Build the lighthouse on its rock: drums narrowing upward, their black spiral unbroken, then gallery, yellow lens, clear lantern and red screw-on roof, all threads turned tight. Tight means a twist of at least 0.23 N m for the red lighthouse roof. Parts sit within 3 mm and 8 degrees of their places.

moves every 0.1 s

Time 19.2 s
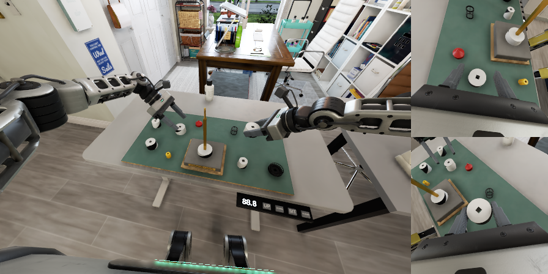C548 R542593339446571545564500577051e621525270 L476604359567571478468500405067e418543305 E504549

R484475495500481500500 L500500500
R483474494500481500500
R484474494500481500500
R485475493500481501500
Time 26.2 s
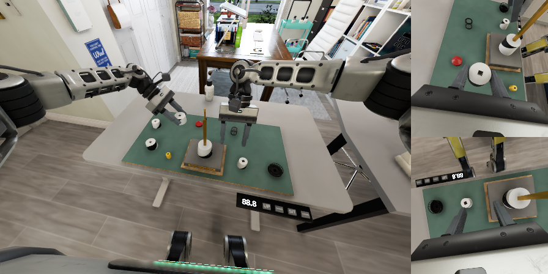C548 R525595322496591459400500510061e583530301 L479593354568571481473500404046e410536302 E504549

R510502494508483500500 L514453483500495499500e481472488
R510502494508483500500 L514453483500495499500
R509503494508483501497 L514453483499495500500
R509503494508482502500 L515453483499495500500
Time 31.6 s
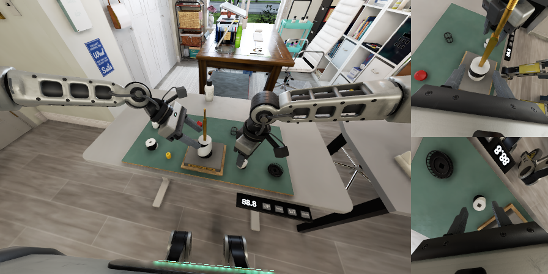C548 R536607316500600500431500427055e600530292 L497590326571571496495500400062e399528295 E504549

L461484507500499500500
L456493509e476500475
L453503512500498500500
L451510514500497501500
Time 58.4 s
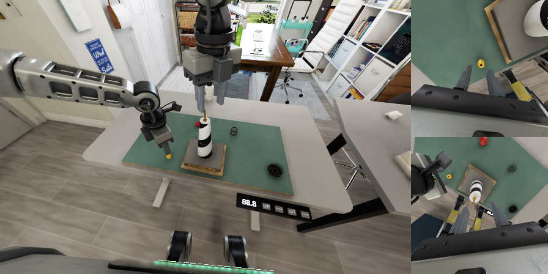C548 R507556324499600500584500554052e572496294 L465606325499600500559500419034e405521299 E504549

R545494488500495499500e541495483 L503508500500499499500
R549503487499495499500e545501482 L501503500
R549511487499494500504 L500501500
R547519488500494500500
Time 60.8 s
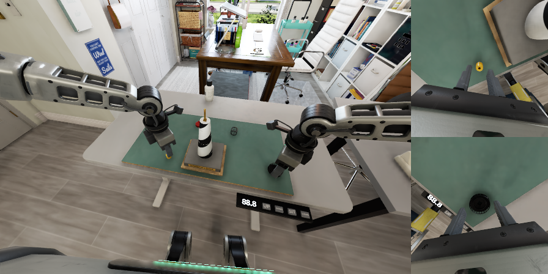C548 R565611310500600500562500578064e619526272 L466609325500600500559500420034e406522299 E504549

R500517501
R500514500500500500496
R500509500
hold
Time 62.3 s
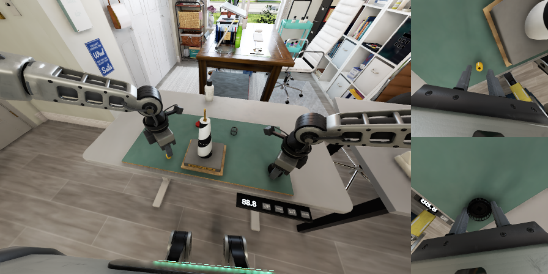C548 R564616310500600500562500578049e618528274 L466608325500600500559500420034e406522299 E504549

R496476501
R491468503500501500500
R483462504499503500500
R476460506499504500500e488479512
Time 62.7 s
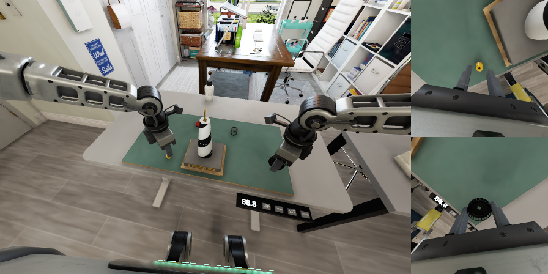C548 R560603311500600500564500577049e618523274 L466608325500600500559500420034e406522300 E504549

R471459508500505500500
R468460509500505500500
R467460509500505500500
R467460508500505500500
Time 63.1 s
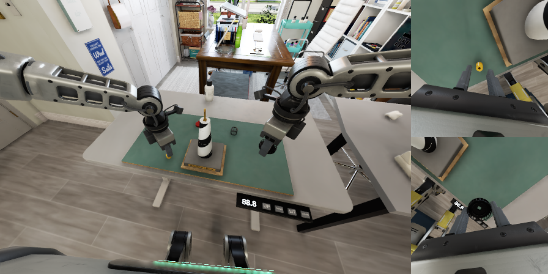C548 R547585314500600500569500572049e609514281 L466608325500600500559500420034e406522299 E504549

R467460508500505500500
R467461509500505500500
R466461509500505500500e470477513
R465463509500505500500e468477511
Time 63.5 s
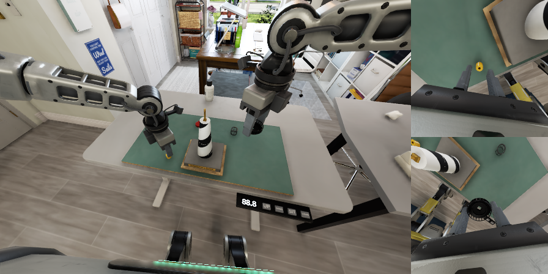C548 R534570317500600500574500567049e597505287 L466608325500600500559500420034e406522299 E504549

R464467510500505500500
R463474510500505500500
R463482510500505500500
R463489510500504500500
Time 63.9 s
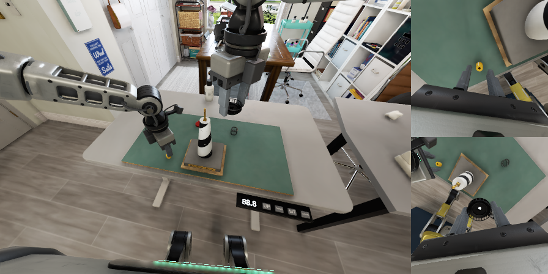C548 R516556322500600500580500560049e582498292 L466608325500600500559500420034e406522299 E504549

R465495509501503500500
R469500508501503500500
R478502506
R486502504500501501500
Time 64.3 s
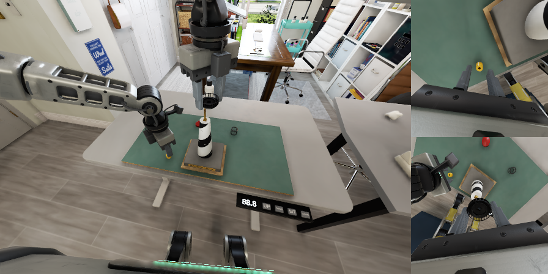C548 R504555325501600500582499557049e569498296 L466608325500600500559500420034e406522299 E504549

R494501502
hold
hold
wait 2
R500504500 L499503500500500500496
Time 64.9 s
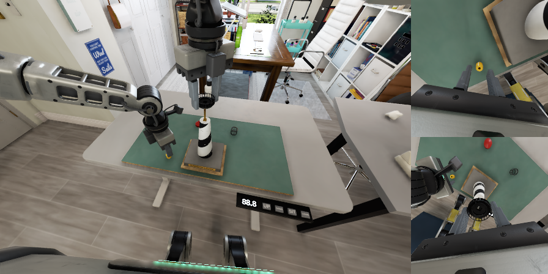C548 R501556326500600500582500557049e568499296 L466608325500600500559500420034e406522299 E504549

R500507500 L499507500
R500508500 L499510499500500500496
R500508500 L500512499
R500513500 L500510500500500500496
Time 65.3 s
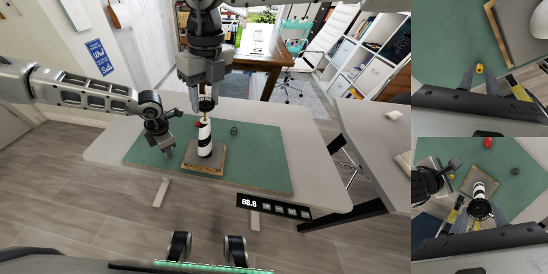C548 R501559326500600500582500557049e568500297 L466612325500600500559500420027e406524300 E504549

R500519500 L500507500
R500522500 L500504500500500500496
R500520500
R500513500 L500500500500500500496
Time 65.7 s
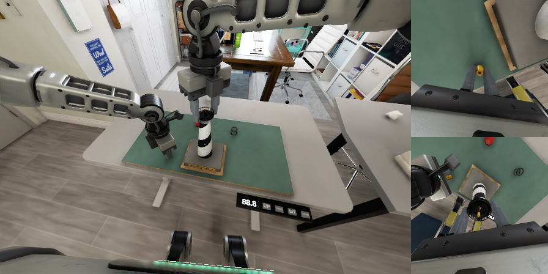C548 R501567326500600500582500557049e568504299 L466614325500600500559500420019e407525300 E504549

R500507500
L500500500500500500496
R501502502
hold
L500500501500500500506
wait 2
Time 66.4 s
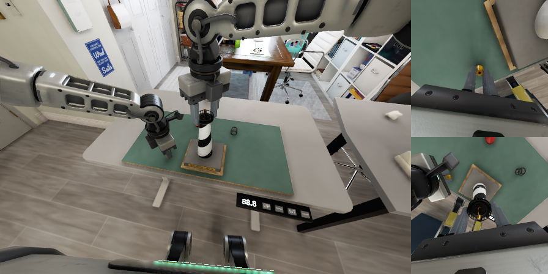C548 R501569325500600500582500557049e568504299 L466614325500600500559500420015e407525301 E504549

R501502502500500500515
L500500500
hold
hold
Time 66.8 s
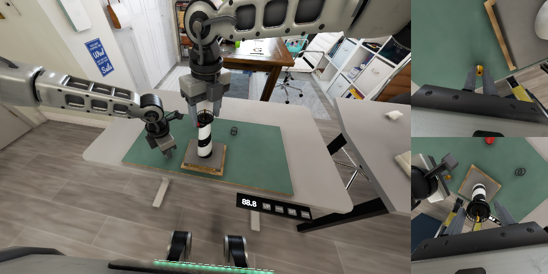C548 R502569326500600500582501557064e568505299 L466614325500600500559500420015e407525300 E504549

hold
R500499500
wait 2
R500496500e498494498
R500490500e498492497
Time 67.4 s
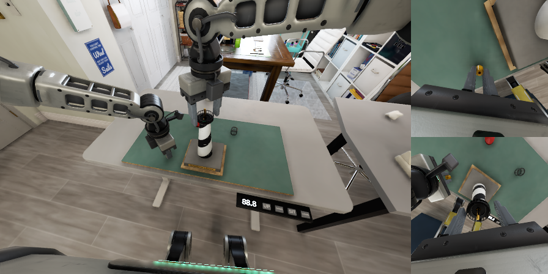C548 R501568326500600500582500557064e568504299 L466614325500600500559500420015e407525300 E504549

R501482501 L500497500e503495501
R503473503 L500492500
R510470509500498500500 L501483500
R519475518500497499500 L502473500
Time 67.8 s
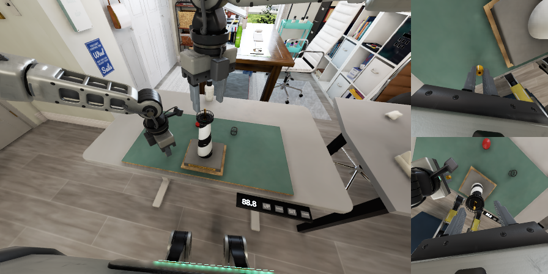C548 R505557329500600500581500558064e569500297 L466609325500600500559500420015e406522300 E504549

R527488526500496500496 L506465500
R532502531500495500500 L508459500
R533517531500494500496 L511454500
R529529528500494500500 L513452500
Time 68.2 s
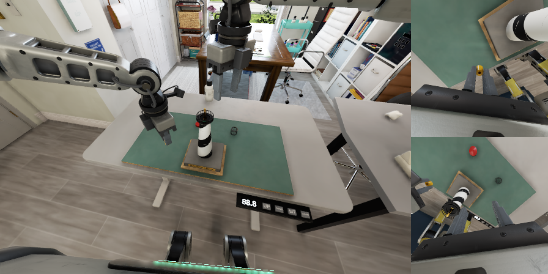C548 R518560341499600500576501565057e575503297 L470590325500600500559500420015e406515298 E504549

R525539524501494500497 L515452500e510476498
R521545521501494500500 L515453501
R519547518500494499500 L515453501
R517547517500494499500 L516453500
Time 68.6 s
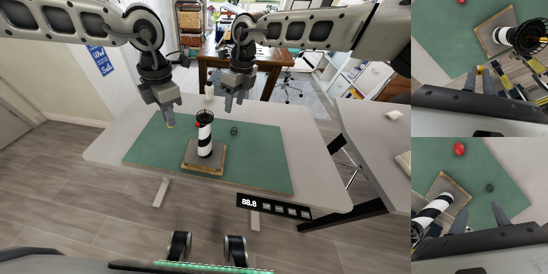C548 R527579350500600500570500571054e578514300 L476569325500600500559500420015e410505297 E504549

R515548516501494500496 L519456500
R515547514501494501500 L524462501
R512544512500495500500 L528471501
R508539508500496500500 L532480500e530486506
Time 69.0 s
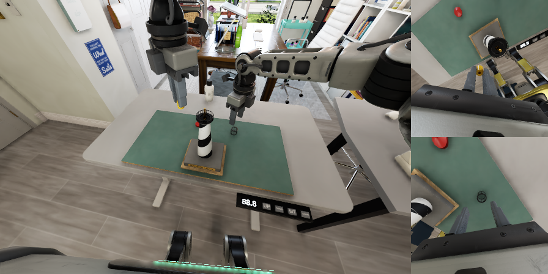C548 R532597356500600500565500576050e578526302 L486555325500600500559500419015e419498298 E504549

R504530505501497500500 L532489500e531489506
R503520502501498500500 L531496501
R501511501500499500497 L525501501
R500504500500500500500 L517502500
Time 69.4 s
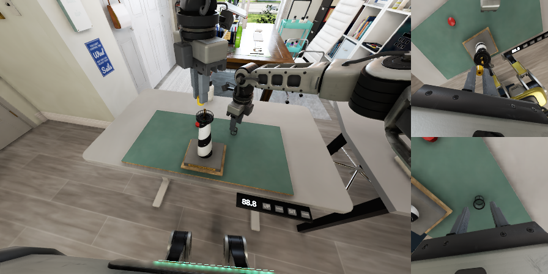C548 R534607357500600500562500578047e577531302 L498552325500600500559500420015e431495301 E504549

L510501500
hold
hold
hold
hold
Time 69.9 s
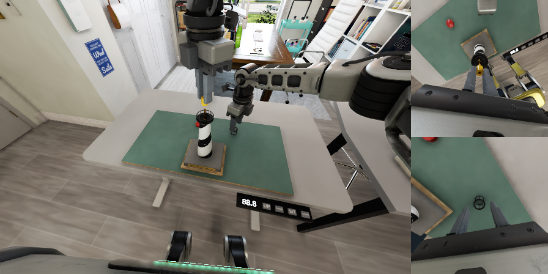C548 R534607357500600500562500578047e577531302 L501553325500600500559500420015e433495301 E504549

hold
R500504501500500500496 L500502500
R500508501 L500504500
R500512501500500500496 L500504500
R501514501500500500496 L500503500
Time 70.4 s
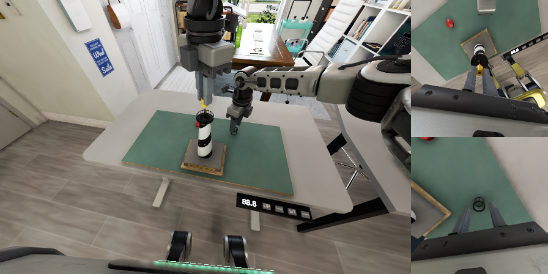C548 R534610357500600500562500578041e576533303 L501554325500600500559500420015e433496301 E504549

R500512500500500500496 L500504500
R500508500500500500496 L500506500
R500503501500500500496 L500508500
R500501500500500500496 L500510500
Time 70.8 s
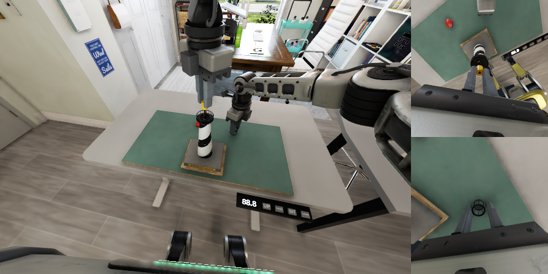C548 R534614357500600500562500578033e575536303 L501556325500600500559500419015e433497302 E504549

R500500500500500500496 L500512500
R501500500500500500496 L500514500
R500500500500500500496 L500514500
R500500500 L500512500
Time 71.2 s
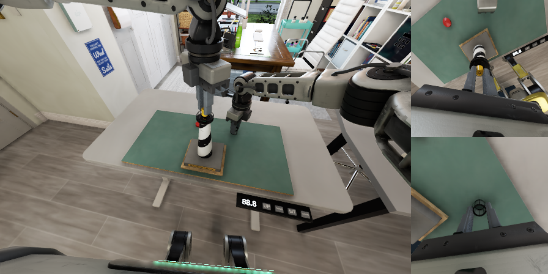C548 R534614357500600500562500578028e575536303 L501562325500600500559500420015e433499303 E504549

R500500500500500500496 L500508500
L500504500
L499502500
hold
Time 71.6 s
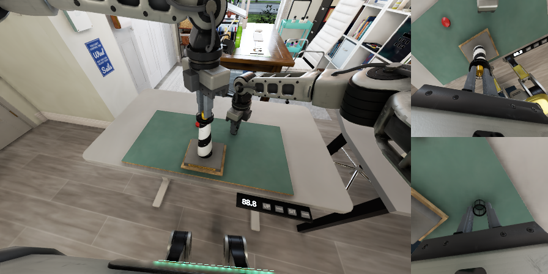C548 R534614357500600500562500578028e575536303 L501564325500600500559500420015e433500304 E504549

L500500500
hold
hold
L500500500500500500516
hold
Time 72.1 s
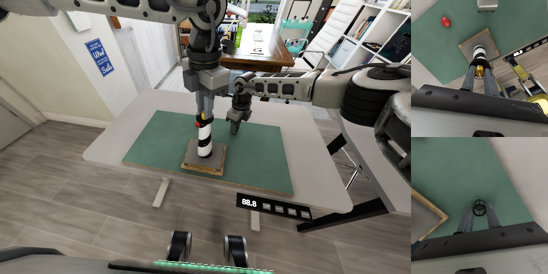C548 R534614357500600500562500578028e575536303 L501564325500600500559500420031e433500304 E504549

hold
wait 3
L500499500
hold
R500497500 L500496500
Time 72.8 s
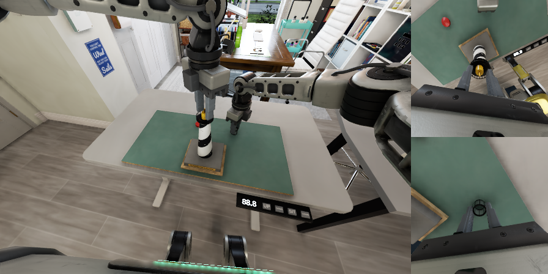C548 R534614357500600500562500578028e575536303 L501564325500600500559500420031e433500304 E504549

R500492500 L499491500
R499482499e503486500 L494484501
R497471497 L485478503
R494462493 L473481505
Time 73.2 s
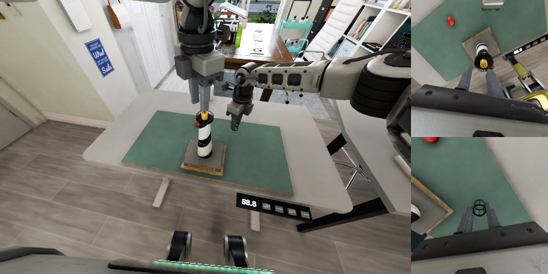C548 R533606357500600500562500578028e577530303 L498558326500600500559500420031e430498302 E504549

R491457489 L460490507
R488455486500501500500 L451498508e461503486
R486453483 L447502509e460505484
R486453482499501500500 L446504509
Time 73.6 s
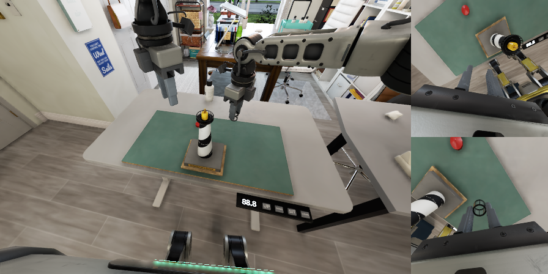C548 R529587351500600501563499578028e579519301 L478556329501600500559499420031e414499296 E504549

R485453483499501500500 L445505509500500501500
R485454482 L445505509
R484454481500501500500 L446504510
R483457480 L448504510
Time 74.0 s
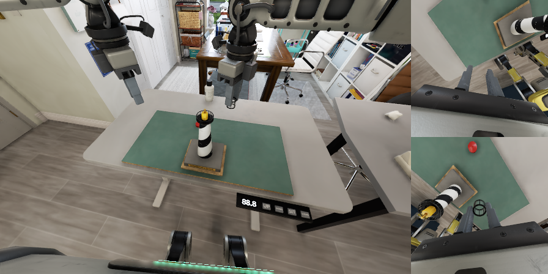C548 R521564342500600501564500577028e579508298 L451558334500600500559500420031e398505288 E504549

R481462478499501500500 L450504509e477510480
R479471475e491480494 L458504507
R478480473500501500500 L470502505
R478489473 L483502503
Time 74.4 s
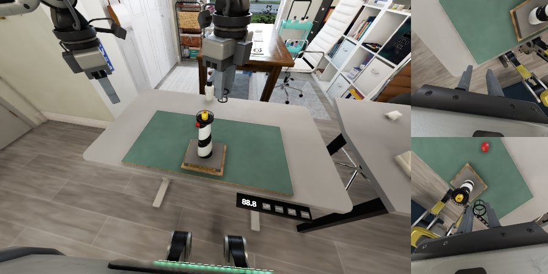C548 R512553331500600500565500576028e576500295 L435559336500600500559500420031e390509281 E504549

R479497475500501500500
R483501480 L499500501
R488501486
R493501492
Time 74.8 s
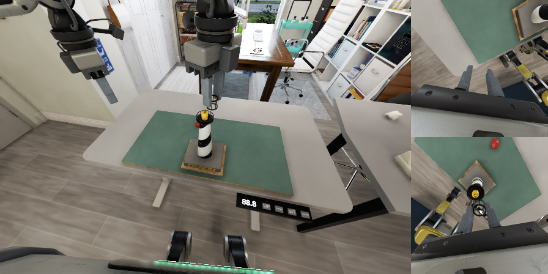C548 R505553323500600501566500575028e572498295 L434560337500600500559500420031e390509280 E504549

hold
hold
hold
R500500500
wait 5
R494501504500500500504
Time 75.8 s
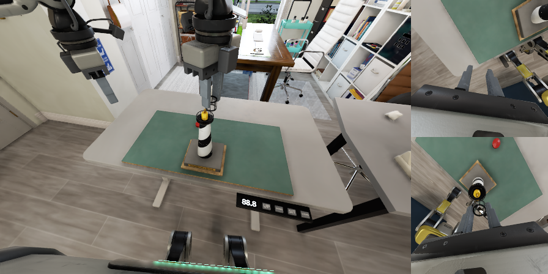C548 R505553323500600500566500575028e572498295 L435560337500600500559500420031e390509280 E504549

R490502507
R490502506
R494503504
R497505502
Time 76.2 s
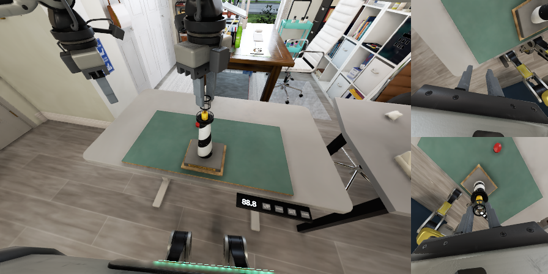C548 R501554325500600500566500575028e568498296 L435560337500600500559500420031e390509280 E504549

R499507501
R500511500
R500515500
R500517500
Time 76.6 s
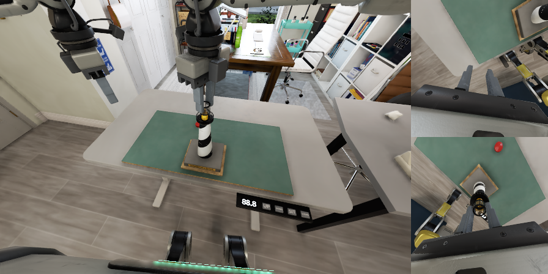C548 R501559325500600500566500575028e568501297 L435560337500600500559500420031e390509280 E504549

R500515500
R500512500
R500508500
R500505500
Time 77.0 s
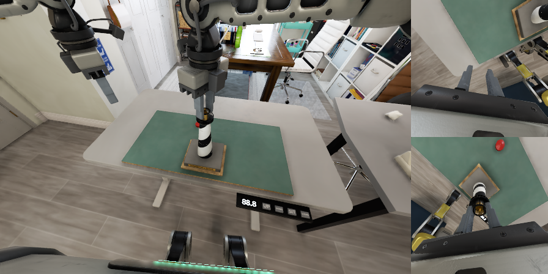C548 R501564325500600500566500575028e568503298 L435560337500600500559500420031e390509280 E504549

hold
R500501500
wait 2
R500501500500500500515 L505503502500497500500
L511507506500494500503
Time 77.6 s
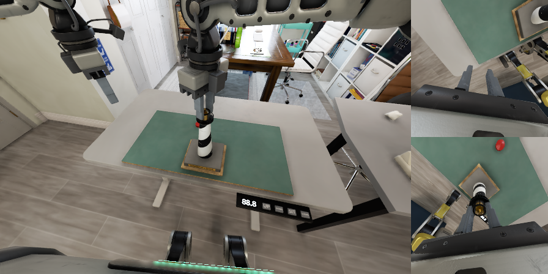C548 R501564325500600500566500575028e568503299 L435560337500600500561500421031e390509281 E504549

L519512511500489500500
L525516514500485500500
R500499500 L529519516500482500500
R500498500 L531521518500481500504
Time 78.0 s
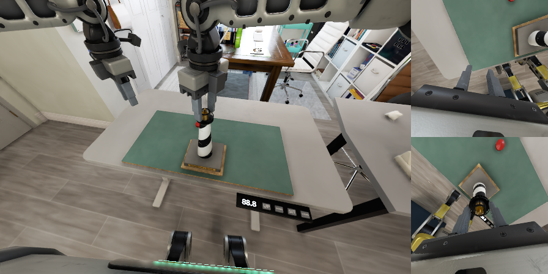C548 R501564325500600500566500575043e568503298 L445566343500600499576500435034e398509289 E504549

R500494500 L532521518501481500500
R502489500 L532520518501481500500
R508481498 L531520517500481500500
R517477496 L531521517500481500505
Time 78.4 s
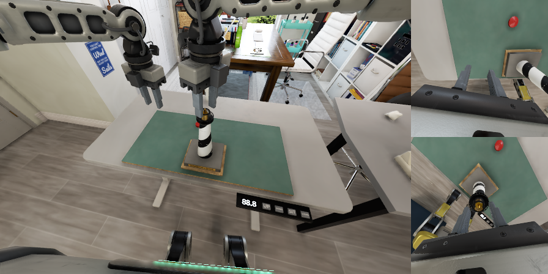C548 R503560325500600500566500575043e570501297 L459576350500600499591500460038e410511299 E504549

R528480493e526488488 L532521518501481499500e532506518
R539486490 L532520518501482500500
R546492489 L531519518500482500500
R548496488 L531521517500481500504
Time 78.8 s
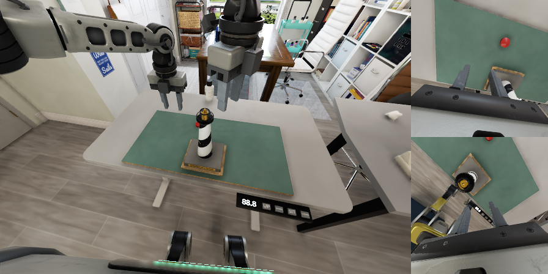C548 R516553322500600501566500575043e584498291 L471583357500600500599500483043e425515307 E504549

R549497488 L532521517501481500500
R550497488 L531521518501481500503
R550497488 L530522517501481500500
R549497488e537508470 L527525515500482500500
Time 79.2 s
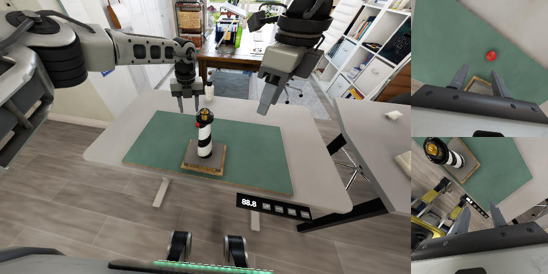C548 R540552316500600501566500575043e603501281 L486594366500600500599500516050e442523312 E504549

R546497488e532508470 L522527512500484500500
R542497489e527509472 L515527509501487500500
R531498492 L508522506501491499500
R520499495 L503515503
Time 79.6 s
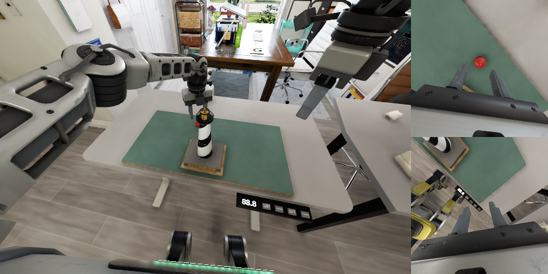C548 R558550311500600501566500575043e615505269 L493605370500600500594500535050e454533312 E504549

R509500498 L501507501500498500500
R503500500
hold
hold
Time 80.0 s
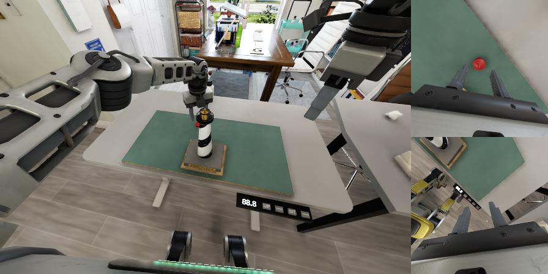C548 R560550311500600501566500575043e617506267 L494607370500600499593500537050e455534312 E504549

L500503500501501500496
L499507500
L499513500500500500497
L499517500
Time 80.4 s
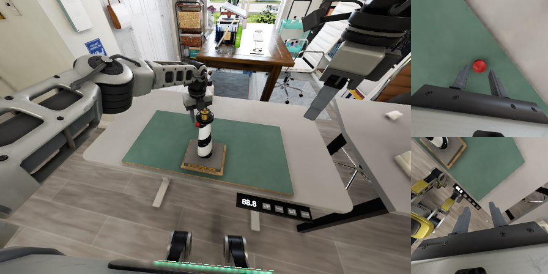C548 R560550311500600501566500575043e617506267 L494611370500600500593500537043e455536312 E504549

L500518499
L500516500500500500496
L500512500
L500507500
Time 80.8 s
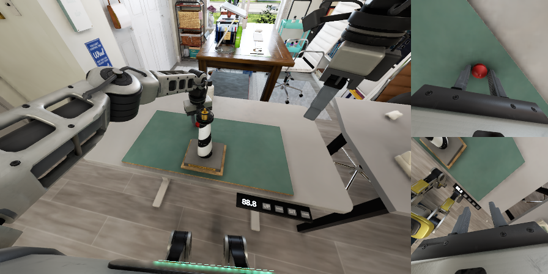C548 R560550311500600501566500575043e617506267 L494617370500600500593500537039e457540311 E504549

L500503500
hold
hold
L500500500500500500496
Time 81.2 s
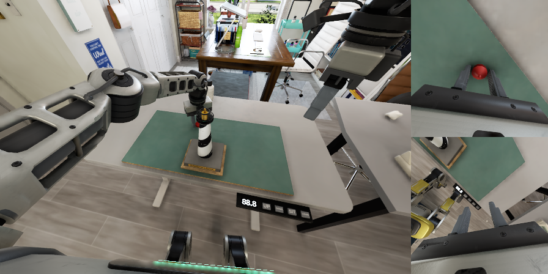C548 R560550311500600501566500575043e617506267 L494617370500600500593500537039e458541311 E504549

hold
L500500500500500500496
hold
L500500500500500500496
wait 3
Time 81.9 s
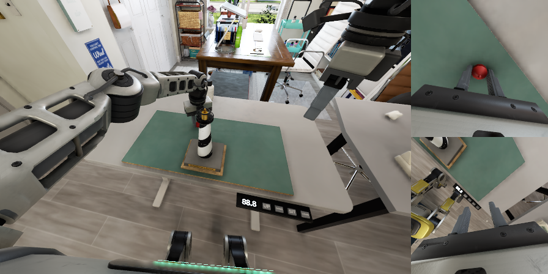C548 R560550311500600501566500575043e617506267 L494617370500600500593500537033e458541311 E504549

L500494500
L500487499
L500477497500497500500
L500469495500494500500
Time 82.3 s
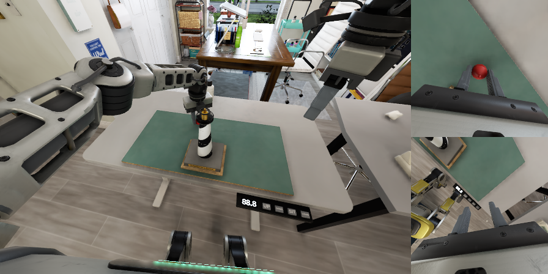C548 R560550311500600500566500575043e617506267 L494610369500600500592500539033e455537312 E504549

L501463491500491500500
L502461487500487500500
L503460484499484500500
L503460482499483500500e488466496
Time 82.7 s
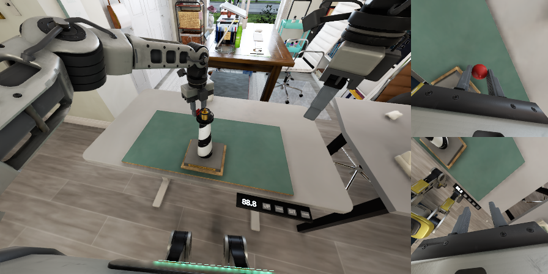C548 R560550311500600500566500575043e617506267 L495593363500600500582500557033e448524312 E504549

L503460481499482500500
L503461480499482500500
L503461480500482500500
L503461481500482500500
